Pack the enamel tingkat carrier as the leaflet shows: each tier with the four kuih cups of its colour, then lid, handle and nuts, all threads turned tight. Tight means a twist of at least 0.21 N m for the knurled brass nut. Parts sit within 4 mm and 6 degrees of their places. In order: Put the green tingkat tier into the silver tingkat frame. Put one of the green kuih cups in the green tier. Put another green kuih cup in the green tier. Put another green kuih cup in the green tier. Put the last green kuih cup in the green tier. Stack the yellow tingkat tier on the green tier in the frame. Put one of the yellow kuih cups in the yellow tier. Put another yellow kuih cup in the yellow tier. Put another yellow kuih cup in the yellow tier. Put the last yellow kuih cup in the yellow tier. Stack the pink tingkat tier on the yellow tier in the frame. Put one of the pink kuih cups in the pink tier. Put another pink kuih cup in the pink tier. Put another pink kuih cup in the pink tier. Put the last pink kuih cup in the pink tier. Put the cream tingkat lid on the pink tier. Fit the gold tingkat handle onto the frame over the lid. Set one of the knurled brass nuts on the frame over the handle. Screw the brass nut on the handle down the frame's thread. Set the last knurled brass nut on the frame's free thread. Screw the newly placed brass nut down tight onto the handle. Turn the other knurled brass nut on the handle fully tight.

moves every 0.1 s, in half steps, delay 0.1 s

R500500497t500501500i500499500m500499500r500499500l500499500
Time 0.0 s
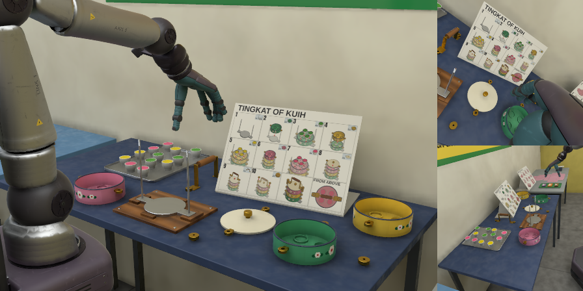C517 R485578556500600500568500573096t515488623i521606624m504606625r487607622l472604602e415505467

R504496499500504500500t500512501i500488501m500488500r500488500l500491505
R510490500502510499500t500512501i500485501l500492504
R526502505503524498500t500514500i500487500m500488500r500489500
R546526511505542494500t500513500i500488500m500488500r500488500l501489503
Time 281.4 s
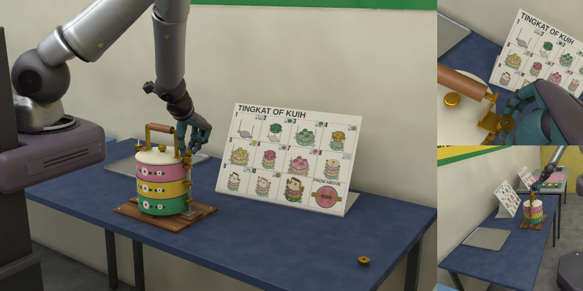C517 R478611602487598513572501570021t512527624i524562626m506563625r490540560l479540554e477492520

R492500495497638499500t505514496e513532621
R492500498497620499500e508534612
R493498500497588499500t505513497i499496498r500501499l500501499
R495498499497552499500
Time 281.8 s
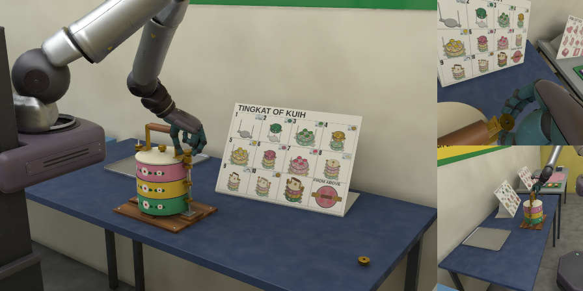C517 R478611602499598518600501500020t513528624i524563626m506564625r490541557l479541552e480497537

hold
Rm500495498r499501499
Rt503510498m500496498
Rt503508498i499495499m500497499
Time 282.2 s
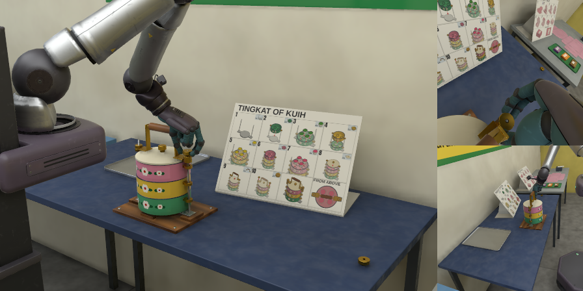C517 R477611602503599517597501478021t515528624i524564625m506564625r490542556l478542551e480499543

Rt502506499i499497499m500498499
R498498501502496499500t501502500i500499500m500499500
R500498500502492499500t500499500i500501500m500501500
R500500500500478500500t500497500i500503500m500503500
R500500500500458500500t500497500i500503500m500503500
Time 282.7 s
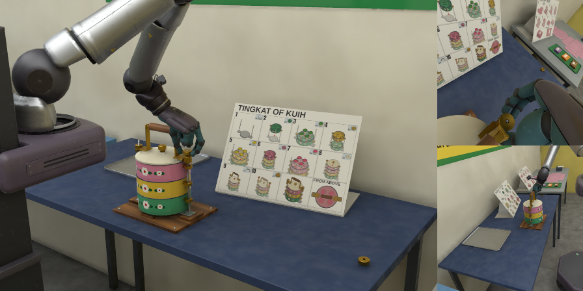C517 R478611602503598517598500479023t514527625i524565626m506565625r490542556l478542551e480498543

R502500499500422500500e500480430
R503498498500388500500i500502500m500501500r500499501l500500501
R505498497502366499500m500501500r500499504l501498503
R503498498502354499500t501500500l500499503e485476383
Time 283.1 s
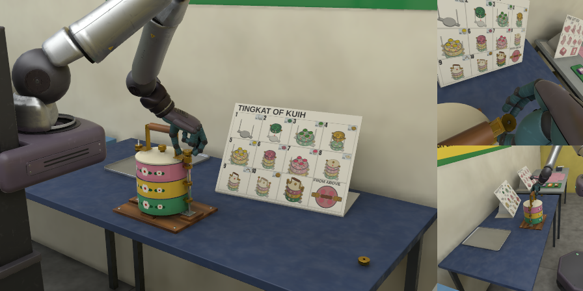C517 R478611603497599517599501515029t514524625i524568626m506568625r490542556l478542551e479496534

R502498499502352499500r500499507l501498505
R502498499502350499500
R502498499502350499500r500499503
R502498496500352500500t499502499r500500501l500500501
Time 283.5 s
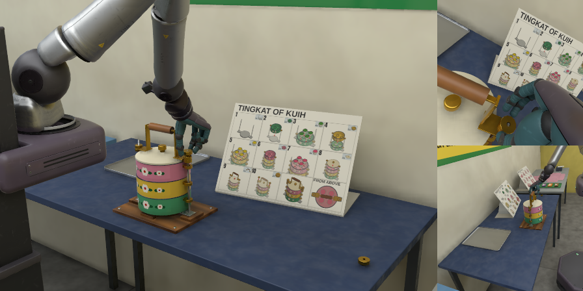C517 R478611603486598510557500582030t516523625i524569626m506569625r490540564l479539557e477492519

R501500495500368500500e522524524
R501500495498390501500
R501498497501430502500t499503500
R499498498501462502500t499501500
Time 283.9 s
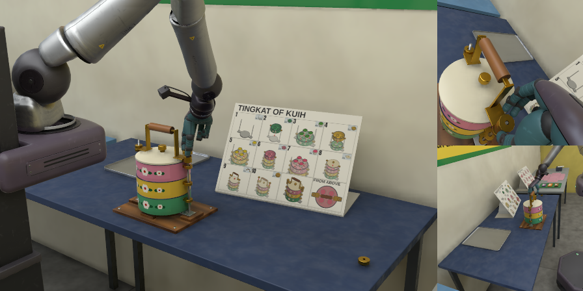C517 R478611602483599497485500599029t515524624i524569626m506569625r490540564l478539558e479495521

Rt500500501
R497498499500496500500t500499500
hold
Rr500500501l500500501
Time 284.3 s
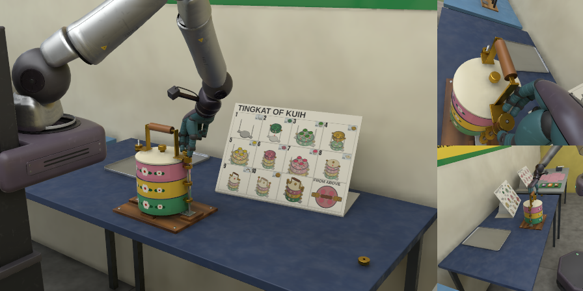C517 R478611602483598495469500595029t515525625i524569626m506569625r490540564l478539558e480496523

R499500498500502500500t500505500i499494500m500495500r500500502l500500502
R499500498500506500500
R499500498500508500500t500502500i500494500m500495500l501500501
R499500498500510500500i500499500m500499500
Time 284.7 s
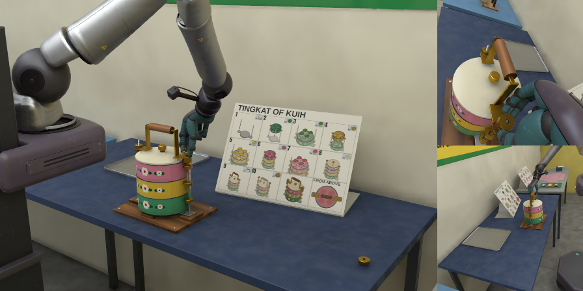C517 R478611602483598495470500595023t515527625i524565626m506565626r490540566l478539560e480496523

R499500498500520500500t501506499i500497499m500498499r500500499l501500499
R500500496500534500500t501511497i499495498m500496498r500500497l500500497
R498498497500560500500t501513497i499494498m500495498
R498498497500594500500t502512497r500500497l501500497
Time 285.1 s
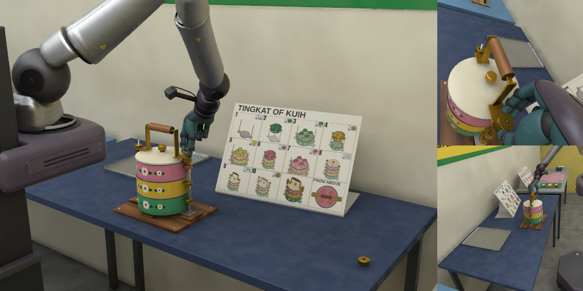C517 R478611602483598496479500598021t514528624i524564625m507564625r490540565l479539559e480495522

R498498497500622500500i499494498m499495498r500500497
R497498495499640498500r500500497l501501498
R497498495499646498500i499495499r500500497l500500498
R496498493499646498500e512512547
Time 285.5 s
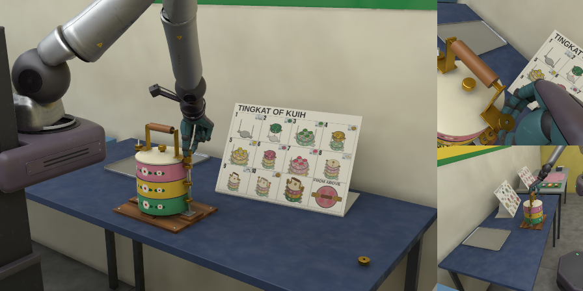C517 R478611602483598506538500593020t514527624i524562625m506563625r490540561l479539555e477492518

R494498494499646498500t504513497r500501497l500500498e518522580
R494498494499646498500e519530608
R492500495497636499500e514534620
R493498497497620499500r500501498l500501499e508532610
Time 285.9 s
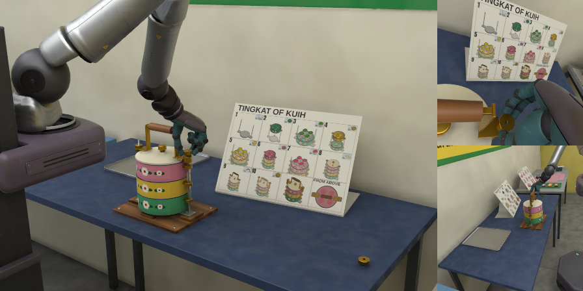C517 R478611602493598517594501535020t514527624i524562625m506563625r490541558l479540553e479495527

R495498499497588499500
R495498499499552498500
Rt503513497r499501499l500501499
hold
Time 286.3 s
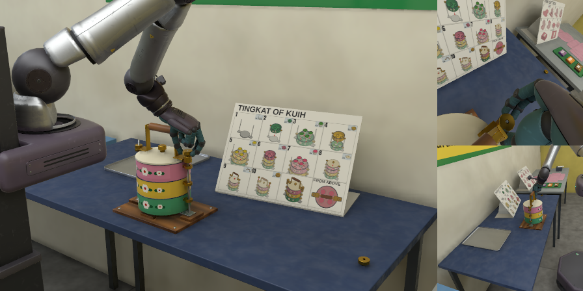C517 R478611602503598517598501481020t514528624i524563626m506563625r490542557l478541552e480499541

hold
hold
Rt502509498i499495499m500497499r500501500
R500496500t501503500i500498500m500499500r500501500
R500482500t500499500i500501500m500501500r500499500
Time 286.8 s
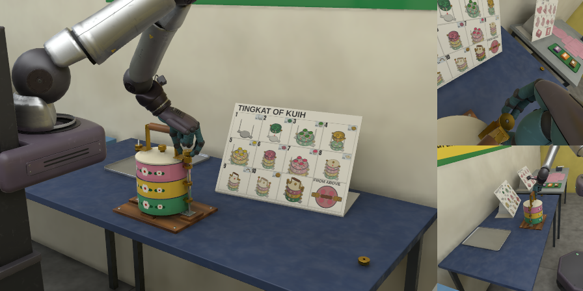C517 R478611602503598517597500478021t514528624i524564626m506564625r490543556l478542551e480499543

R504466495t500497500i500503500m500503500r500499500
R528452481t500495500i500505500m500505500
R556454461t501494500i500508500m500507500r500499504l501499504e482458424
R595482440t501497500i500505500l500499503e493476408
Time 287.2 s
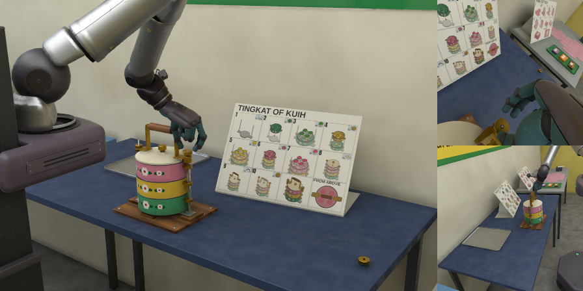C517 R480606601504598517597500478029t514524625i524568626m506568625r490542556l478541551e478496540

R622514423r500499507l501498506e507500404
R638538411e516518406
R645548407m501500500r500500504l501499504e519528411
R646550404r500500502e517534420
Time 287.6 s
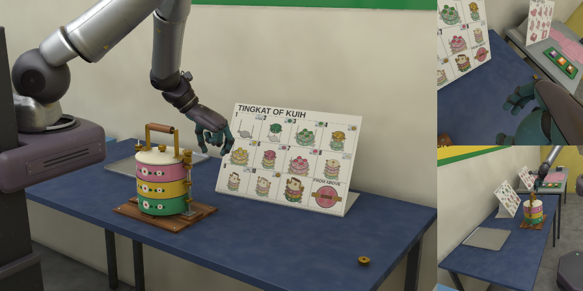C517 R499608589503599517597501478035t515522625i524572626m506572625r490540564l479539558e478494525

R646552404r500500502e516538427
R645552407e518544433
R645552407e519548442
R645552407e519552451
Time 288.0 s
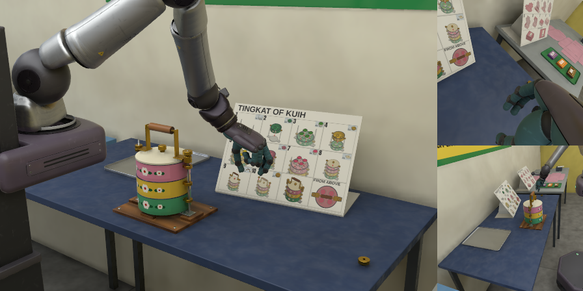C517 R523617574503599517597501478035t515522625i524572626m507572625r490540566l479539559e481499512

R645552407e520554460
R645552407e522558468
R645550407e523562477
R645550407e526566489
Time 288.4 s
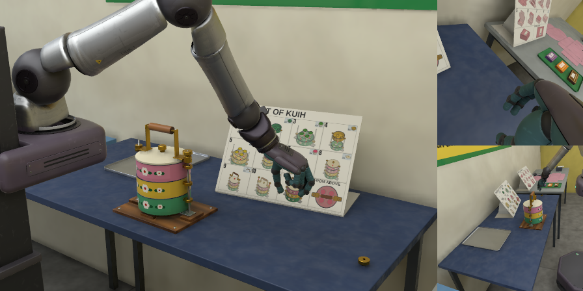C517 R547626559503599517597501478035t515522625i524572626m507572625r490540566l479539559e484508505

R645550407e528574497
R642554411e530584503
R637560417e530602503
R613576431
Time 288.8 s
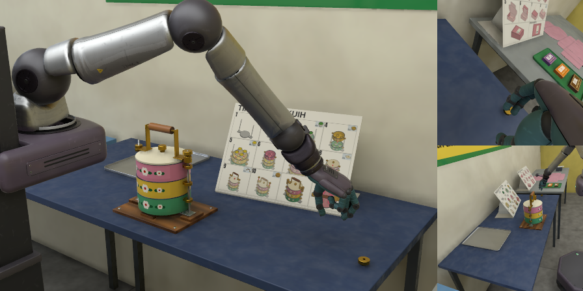C517 R571635544502599517597501478035t515522625i524572626m507572625r490540566l479539559e489519504

R585588448
R551586469
R527570486
R509542499
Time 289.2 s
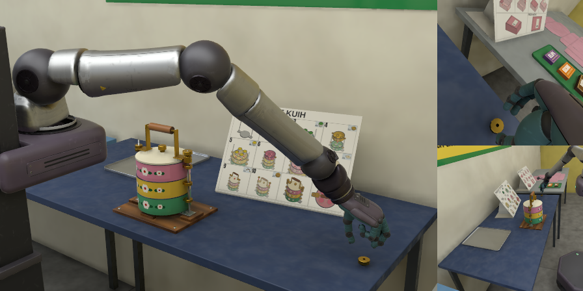C517 R584648535503599517598501478035t515522625i524572626m507572625r490540566l479539559e493538503

R501520502
hold
hold
hold
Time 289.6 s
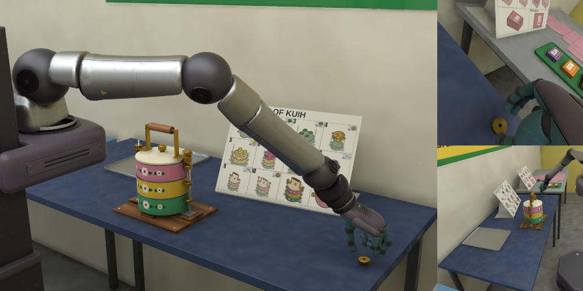C517 R585652535503598517597501478035t515522625i524572626m507572625r490540566l479539559e493544505

hold
hold
R497498502
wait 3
R497510502
R497524502499500498500
R497538502
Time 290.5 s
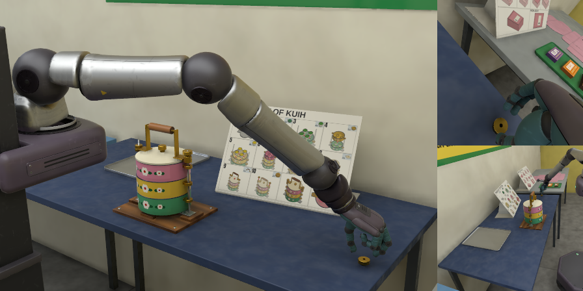C517 R585652535503598517597501478035t515522625i524572626m507572625r490540566l479539559e493544505

R497540502
R497528499
R497514499
hold
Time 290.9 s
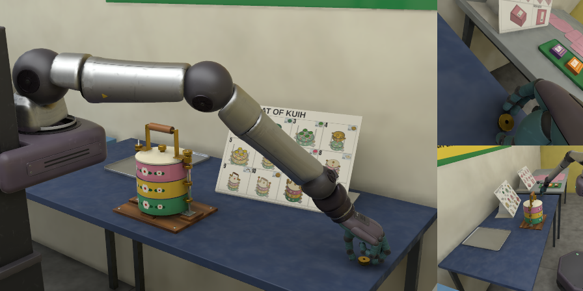C517 R585659536504599517597500478035t515522625i524572626m507572625r490540566l479539559e494549507

hold
hold
Rt500506500i500493499m500495500
hold
Rt500505500i500494500m500495500
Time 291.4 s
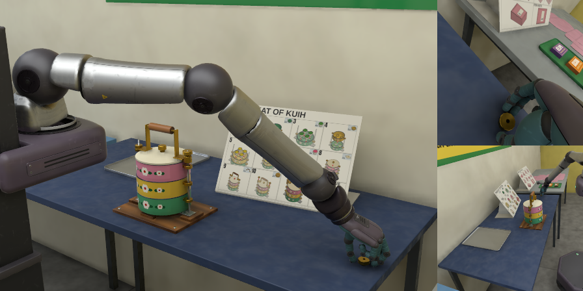C517 R585659536504599517597500478029t515525625i524568625m507569625r490540566l479539559e494550507

Rt500505500i500495500m500495500
Rt500505500i499497500m500495500
Rt500503499m500499499
Rt501508497i499496498m499497498r500500498l500500499
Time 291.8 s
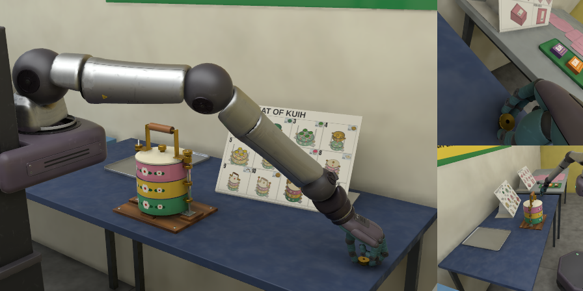C517 R585659536504599517597500478022t515527625i524564626m507565626r490540566l479539559e494550507

Rt501514496i499493498m499495498r500500497l500500497
R497488499t501515496m500494498r500500497l501500497
R497472499i499493498r500500497
R494442501i499492498m500493498r500500497l501501498
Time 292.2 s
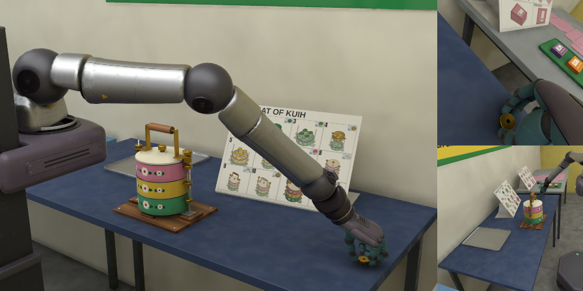C517 R585659536504599517597500478021t515529624i524564625m506566625r490540563l479539556e494549507

R489408505500502500500l500500498
R471380518500506500500r500500497l500500498
R447364532500512500500l500500498
R416368551500518500500r500501497l500501498e471348513
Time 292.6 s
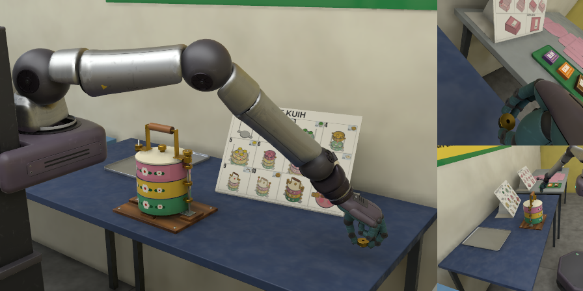C517 R583644537505598517597500476020t515529624i524563626m506565625r490540560l479539554e493538506

R391384567500522500500e466360521
R370406579500526500500e464380529
R361422587500528500500m500493497r500501499l500501499e465398538
R356432590501530502500e465412547
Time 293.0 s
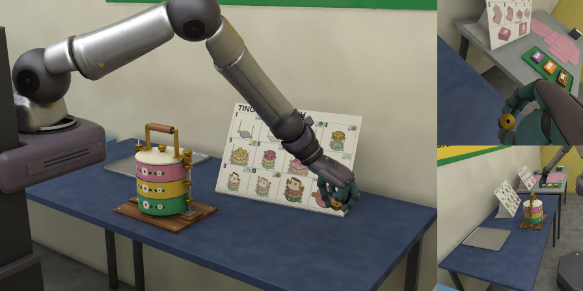C517 R567626548507598516593499464020t515529624i524563626m506565625r490541557l479540552e488515508

R354438591501530502500e468422555
R352440592499530503500r500501499l500501499e468430559
R351440593498532501500e469438564
R351440593498532501500
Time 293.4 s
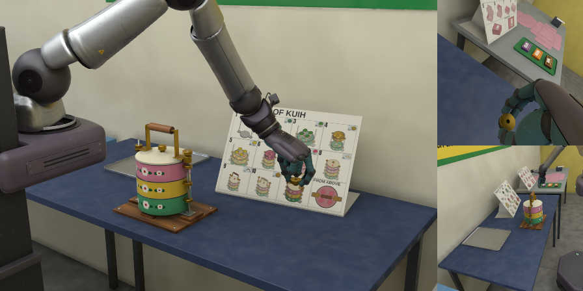C517 R544616562510598515586500449020t515529624i524563625m507565625r490542556l478542551e483501516

R351440593499532503500
R352440592499530503500
R351440590499530503500
R351440590498530501500e469472575
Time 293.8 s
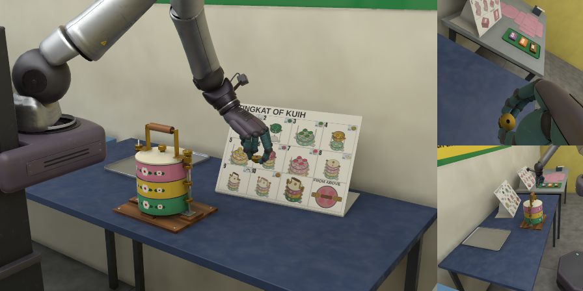C517 R521606577512598513575500434020t515529624i524563625m507565625r490542556l478542551e477492528

R351440590499532503500e471480576
R352440592501532502500e471486579
R352440592501532502500e468490583
R352440592499530503500e466496586
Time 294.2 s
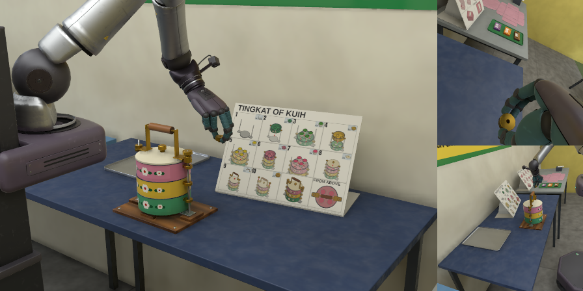C517 R498597592514598511563500422020t515529624i524563625m507565625r490542556l478542551e472488540

R352440592499530503500e465500589
R352440592499530503500e464506590
R352440592499532503500
R352444592499532503500
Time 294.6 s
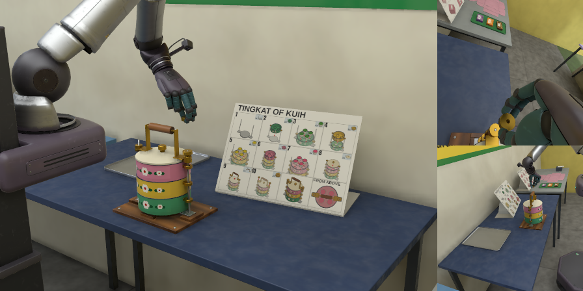C517 R474587607516598509548500413020t515529624i524563625m507565625r490542556l478542551e466486553

R352448592501532502500
R358472586501528502500
R372508578500526500500
R396550561498522501500t503514496r499501500
